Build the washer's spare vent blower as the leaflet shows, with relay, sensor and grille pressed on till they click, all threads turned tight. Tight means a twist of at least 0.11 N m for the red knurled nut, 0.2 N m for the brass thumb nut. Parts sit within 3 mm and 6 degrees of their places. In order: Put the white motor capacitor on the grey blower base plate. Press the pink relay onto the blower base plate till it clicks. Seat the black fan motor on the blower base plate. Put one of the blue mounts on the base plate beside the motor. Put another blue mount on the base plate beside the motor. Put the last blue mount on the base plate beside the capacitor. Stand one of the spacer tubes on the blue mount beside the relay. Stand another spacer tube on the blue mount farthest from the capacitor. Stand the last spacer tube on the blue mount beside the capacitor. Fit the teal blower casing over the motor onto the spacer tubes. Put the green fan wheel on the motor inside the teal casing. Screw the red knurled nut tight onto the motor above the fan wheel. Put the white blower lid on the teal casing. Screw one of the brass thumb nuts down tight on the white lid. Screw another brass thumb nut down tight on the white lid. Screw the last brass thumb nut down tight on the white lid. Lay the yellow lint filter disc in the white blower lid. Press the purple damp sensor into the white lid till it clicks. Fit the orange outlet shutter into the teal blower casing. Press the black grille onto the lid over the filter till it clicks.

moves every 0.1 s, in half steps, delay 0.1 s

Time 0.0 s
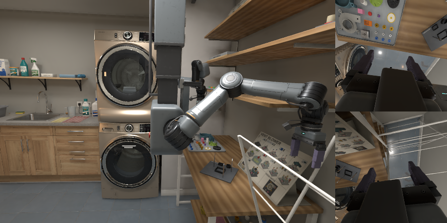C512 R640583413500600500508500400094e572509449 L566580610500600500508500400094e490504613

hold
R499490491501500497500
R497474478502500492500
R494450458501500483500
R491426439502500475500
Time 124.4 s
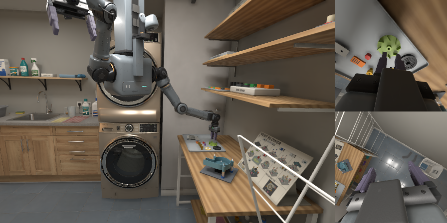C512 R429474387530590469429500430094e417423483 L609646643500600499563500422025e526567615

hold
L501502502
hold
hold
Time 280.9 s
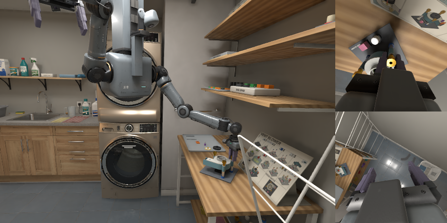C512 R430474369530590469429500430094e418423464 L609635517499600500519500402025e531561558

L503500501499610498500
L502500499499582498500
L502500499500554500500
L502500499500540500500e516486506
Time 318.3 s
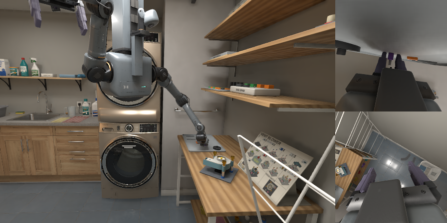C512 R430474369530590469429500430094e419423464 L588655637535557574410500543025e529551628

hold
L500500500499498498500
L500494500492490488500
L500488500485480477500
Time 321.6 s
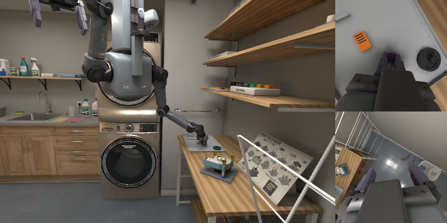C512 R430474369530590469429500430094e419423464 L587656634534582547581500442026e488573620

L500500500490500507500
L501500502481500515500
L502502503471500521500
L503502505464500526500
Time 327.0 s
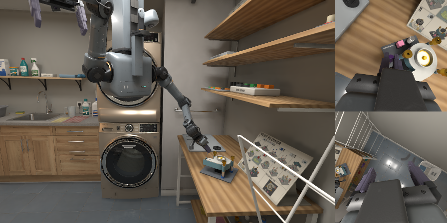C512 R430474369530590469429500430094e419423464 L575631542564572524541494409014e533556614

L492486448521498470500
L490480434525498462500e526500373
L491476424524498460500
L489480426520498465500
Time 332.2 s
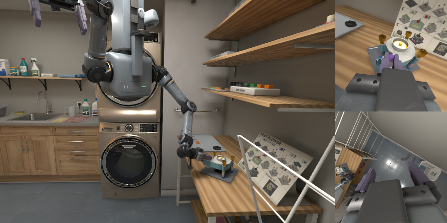C512 R430473369530590469429500430094e419423464 L572632518585534539542500409014e537558568

hold
L500488500
L501466502
L504458524497496502500
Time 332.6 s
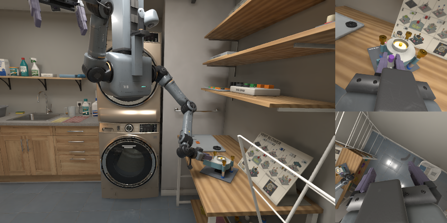C512 R430473369530590469429500430094e419423464 L572631519585534539542500409022e538558568

L505464566493492504500
L504484605491486508500
L504508627484476513500
L502524635481468515500
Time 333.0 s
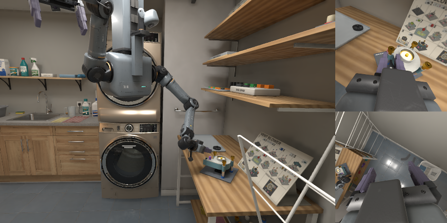C512 R430474369530590469429500430094e419423464 L573624532582539543547498412022e544554583

L501528640481464515500
L500528639483462514500
L502528638486462512500
L501526636488460510500
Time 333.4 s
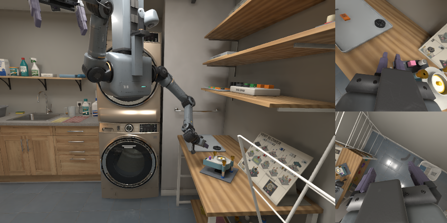C512 R430474369530590469429500430094e419423464 L573630562563555555569493428022e539553609

L499524637490458511500
L499524637494458509500
L499524637497458507500
L499522637502456506500
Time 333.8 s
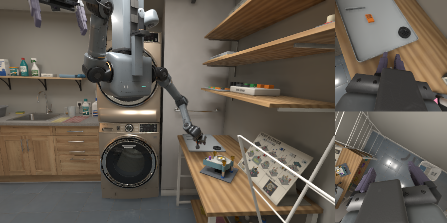C512 R430474369530590469429500430094e419423464 L573635592539564567588495453022e526555626

L499522637505456504500
L499522637507456503500
L499522637509458503500
L499520630511464502500
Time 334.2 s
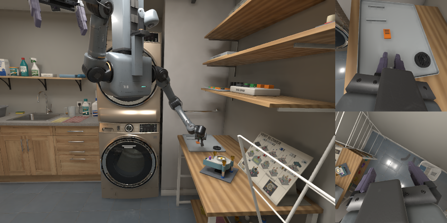C512 R430474369530590469429500430094e419423464 L573640622513563577599499485022e512560631

L500518620510474501500
L500522595507484500500
L502530558
L503526522500498500500
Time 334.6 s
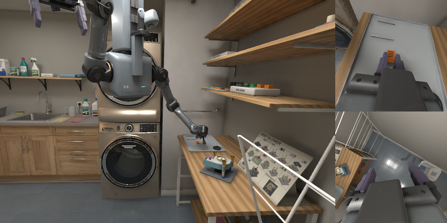C512 R430474369530590469429500430094e419423464 L573644649495557582600500506022e508564628

L501514502
hold
L501502497
hold
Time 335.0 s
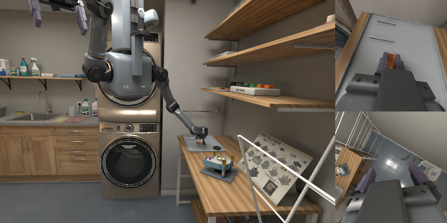C512 R430474369530590469429500430094e419423464 L574647652494557582600500507022e508566626

hold
L500500500500500500522
hold
hold
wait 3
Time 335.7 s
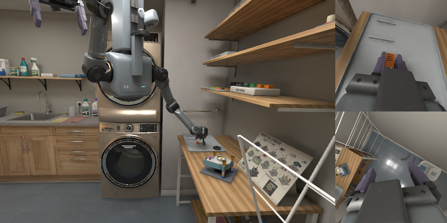C512 R430474369530590469429500430094e419423464 L574647652494557582600500507037e508566625

hold
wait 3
L503518501500502500500
L503534501
L502538499500502500500e506510477
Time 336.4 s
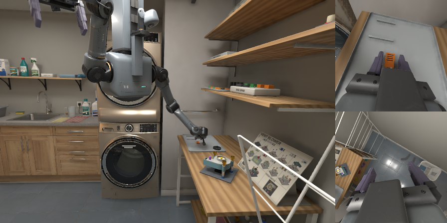C512 R430474369530590469429500430094e419423464 L574649652495557582600500506044e508566624

L500532500
L501518502
hold
hold
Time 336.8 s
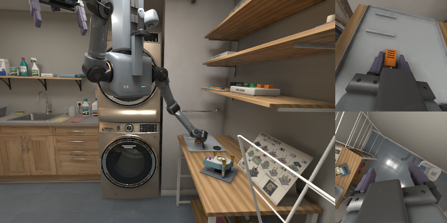C512 R430474369530590469429500430094e419423464 L574655652495557582600500506044e510568620

hold
L499500498500500500460
L500500500500500500460
L500500500500500500460
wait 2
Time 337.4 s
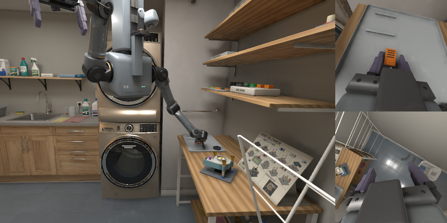C512 R430474369530590469429500430094e419423464 L574655652495557582600500505044e510568620

L500500500500500500468
hold
L500492500491500497500
L499482498481498493500
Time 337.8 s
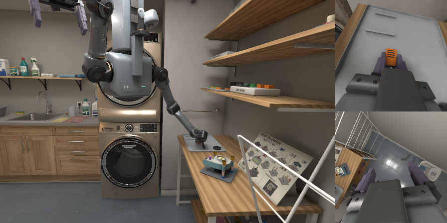C512 R430474369530590469429500430094e419423464 L574655652495557582600500505031e510568620

L498482501469496489500
L502488499459496484500
L501490502455494482500
L499488503453494483500
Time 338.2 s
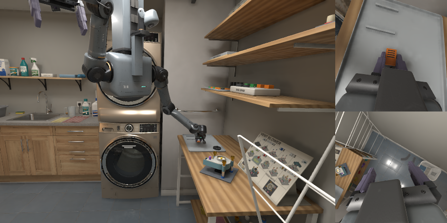C512 R430474369530590469429500430094e419423464 L574652652499575567599494509031e497570624

L502486503454492485500
L501488504454492485500
L501488504452492486500
L496490505452490489500
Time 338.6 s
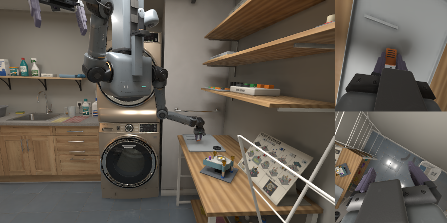C512 R430474369530590469429500430094e419423464 L574649652507595532597486518031e487579604

L499490506452490489500
L497492507453490490500
L495496511453490490500
L495498511451492491500
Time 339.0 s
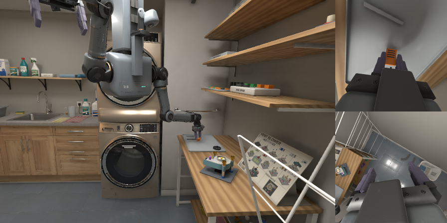C512 R430473369530590469429500430094e419423464 L574647653515599496595487530031e504578593

L495500511450492492500
L495502511451492494500
L495506511453492495500
L498508508459494496500
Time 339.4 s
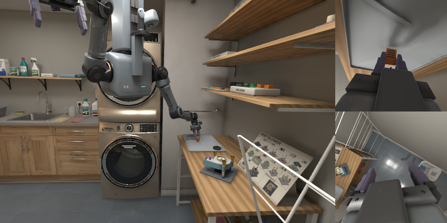C512 R430474369530590469429500430094e419423464 L573648655521591465592494538031e516572600

L501512504475496498500
L499516503
L496514498498500501500
hold
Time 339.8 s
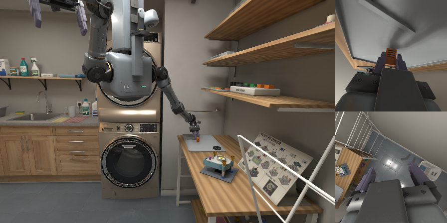C512 R430474369530590469429500430094e419423464 L573650656524582448591500542031e520566613

L501500502
hold
L500500500500500500512
hold
hold
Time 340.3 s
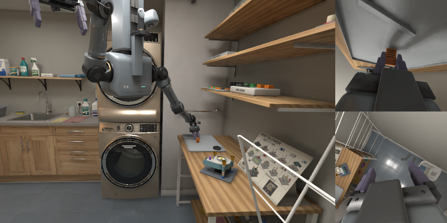C512 R430474369530590469429500430094e419423464 L573651656524582448591500541031e520566614

hold
hold
hold
L500500500503500501500
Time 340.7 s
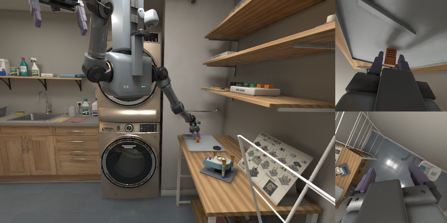C512 R430474369530590469429500430094e419423464 L573651656524582448591500541043e520566614

L500500500513500506500
L499498498525500512500
L501496494535500517500
L502494496542500520500
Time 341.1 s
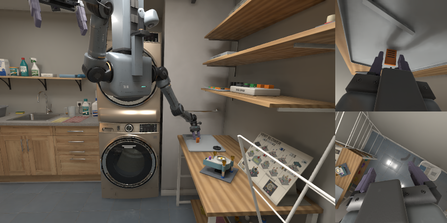C512 R430474369530590469429500430094e419423464 L573650656518590459591500542043e519569608

L504494495548500521500
L504494495548500521500
L503494493548500521500
L504494495546500520500
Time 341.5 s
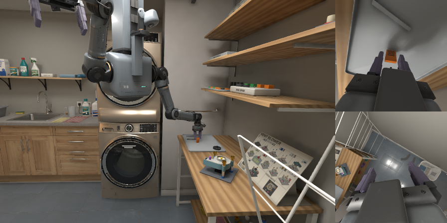C512 R430473369530590469429500430094e419423464 L574649654503600493591500542043e507576599

L503496493537500516500
L501498494528500513500
L502498499516500506500
hold
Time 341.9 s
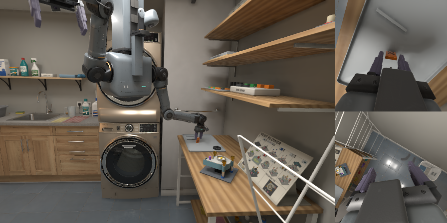C512 R430474369530590469429500430094e419423464 L574648653491598520591500542043e498577606

hold
L500500500498502501500
hold
L500500500500500500500
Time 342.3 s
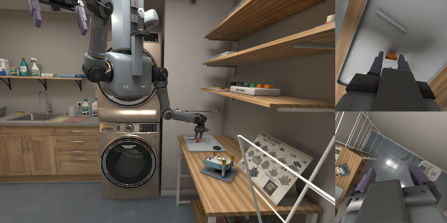C512 R430474369530590469429500430094e419423464 L574648653491598520591500541043e497577607

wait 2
L500500500500500500460
L500500500500500500460
L500500500500500500460
L500500500500500500460
L500500500500500500490
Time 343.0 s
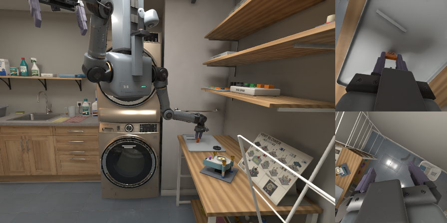C512 R430474369530590469429500430094e419423464 L574648653491598520591500542031e497577607

L500500500500500500490
L501488497500500500490
L499466496
L498454475498506501500
L495460438498516504500
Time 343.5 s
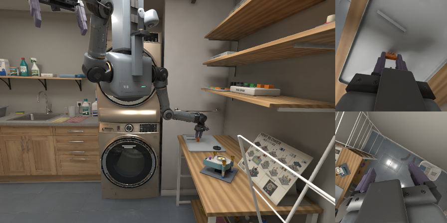C512 R430474369530590469429500430094e419423464 L574645653491598520591499542031e496577607

L494470403498534508500
L491478384496556512500
L491480377491572515500
L491482374490580518500
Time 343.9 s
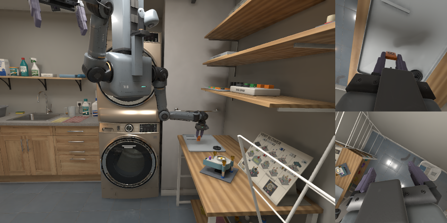C512 R430474369530590469429500430094e419423464 L572637634491597521598505517031e489579605

L491484374492582517500e485508467
L490484375492582517500
L493484376490582518500
L494482375490584518500
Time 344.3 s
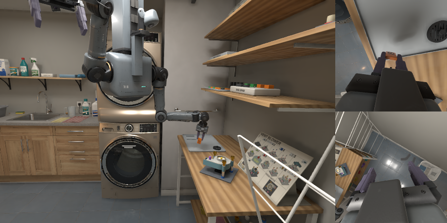C512 R430474369530590469429500430094e419423464 L570633607491597521589517457031e485580598

L493482376490582518500
L490484375492582517500
L491484377491580515500
L493484380490578514500
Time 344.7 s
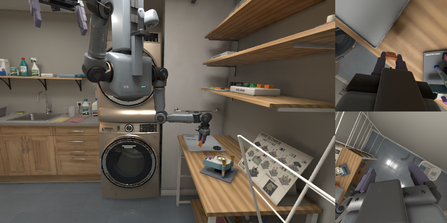C512 R430474369530590469429500430094e419423464 L568629579491597520543522413031e486581589

L495484383487576509500
L496486392480570499500
L497488397475564490500
L498488398475562483500
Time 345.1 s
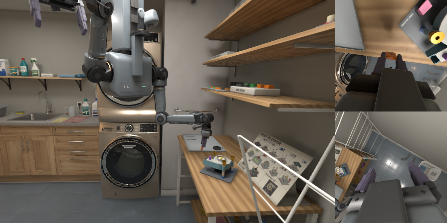C512 R430474369530590469429500430094e419423464 L567626551498599512481511402031e486581577

L500486397477556479500
L497484394476544478500
L499492407480530480500
L499508436487514487500
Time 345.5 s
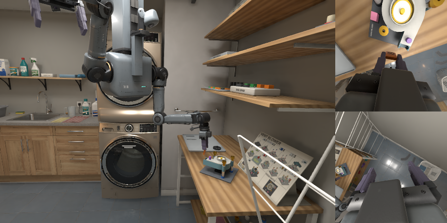C512 R430474369530590469429500430094e419423464 L566623531513599494449502414031e483581575

L501516468494504494500
hold
hold
hold
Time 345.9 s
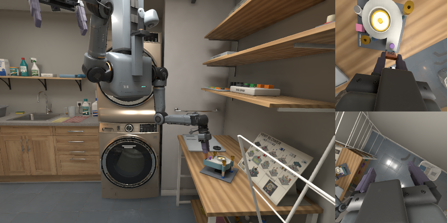C512 R430474369530590469429500430094e419423464 L566625522518597487443500418031e486581580

hold
hold
L500500500
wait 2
L500502500
L500504500501502502500
L498508501
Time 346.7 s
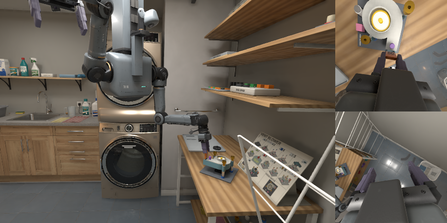C512 R430474369530590469429500430094e419423464 L566625522518598488443500418031e486581579

L500508500
L499510503
L500508500
L500506500
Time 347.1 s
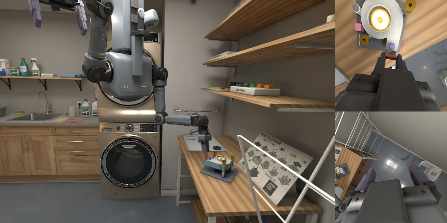C512 R430474369530590469429500430094e419423464 L566627522517598488443500418031e486581580

L500504500
hold
hold
hold
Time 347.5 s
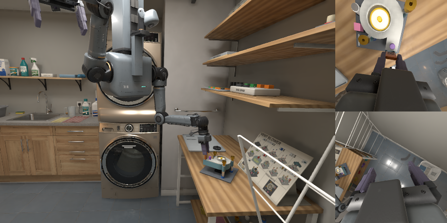C512 R430474369530590469429500430094e419423464 L566628522517598488443500418031e486581581

L500514500
L500528500
L501534502
L500530500
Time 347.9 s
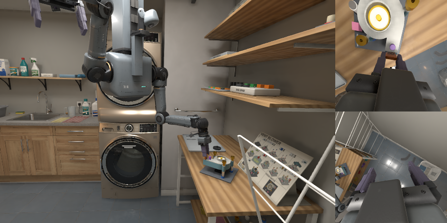C512 R430474369530590469429500430094e419423464 L566631522517598488443500418031e488581583

L498518501
hold
hold
L500502500501500502510
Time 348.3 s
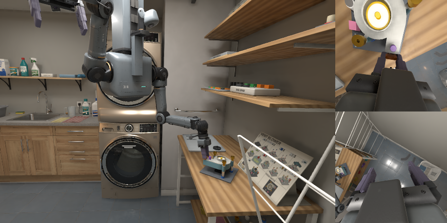C512 R430474369530590469429500430094e419423464 L566634522518598488443500418031e489581586

L500502500501500502508
hold
hold
hold
hold
